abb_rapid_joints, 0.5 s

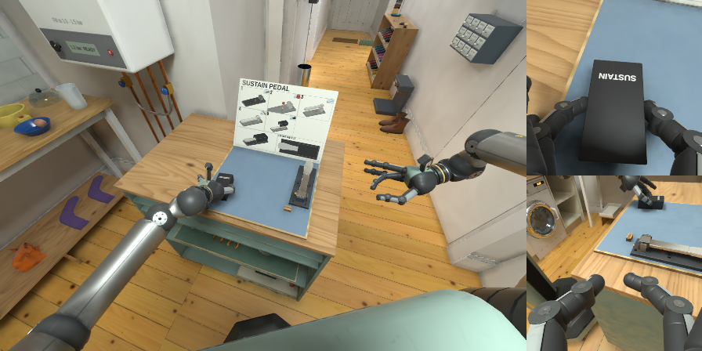R joints 102 83 -125 77 -68 74 90, 418 -438 148, 8 92 -38, 100 -8 0, 19, tips 0 -19 145, 23 102 129, 0 18 147, -23 102 129. L joints 23 27 -41 109 -24 -58 145, 624 50 45, 72 -27 -64, -36 -93 -1, 52, tips 0 37 145, 23 -88 140, 0 -33 146, -23 -88 140. Torso joints 789. Head -11 48. Camera 131 -18 629, 65 -13 -75, -20 -98 0
T_ROB_R: MoveAbsJ [102.4,82.7,-125.3,77.0,-67.6,74.5,89.8], vmax, fine, tool0;
T_ROB_R: g_MoveTo 19.4;
T_ROB_R: Set_thumb [0.0,-19.5,144.8];
T_ROB_R: Set_index [23.0,102.5,129.2];
T_ROB_R: Set_middle [0.0,17.7,146.5];
T_ROB_R: Set_ring [-23.0,102.5,129.1];
T_ROB_L: MoveAbsJ [23.3,26.7,-40.6,108.5,-24.3,-58.3,145.5], vmax, fine, tool0;
T_ROB_L: g_MoveTo 51.9;
T_ROB_L: Set_thumb [0.0,37.0,144.5];
T_ROB_L: Set_index [23.0,-88.1,139.7];
T_ROB_L: Set_middle [0.0,-32.6,146.1];
T_ROB_L: Set_ring [-23.0,-88.1,139.7];
Set_torso [788.9];
Set_head [-11.3,48.1];

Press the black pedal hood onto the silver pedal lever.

T_ROB_R: MoveAbsJ [102.4,82.6,-125.4,76.8,-67.6,74.6,89.7], vmax, fine, tool0;
T_ROB_R: g_MoveTo 19.2;
T_ROB_R: Set_thumb [0.0,-19.4,144.8];
T_ROB_R: Set_middle [0.0,17.4,145.8];
T_ROB_R: Set_ring [-23.0,102.6,129.1];
T_ROB_L: MoveAbsJ [24.0,21.0,-36.1,111.4,-33.2,-65.1,148.5], vmax, fine, tool0;
T_ROB_L: g_MoveTo 37.2;
T_ROB_L: Set_thumb [0.0,5.2,134.0];
T_ROB_L: Set_index [23.0,-78.5,145.0];
T_ROB_L: Set_middle [0.0,13.6,125.3];
T_ROB_L: Set_ring [-23.0,-78.5,145.0];
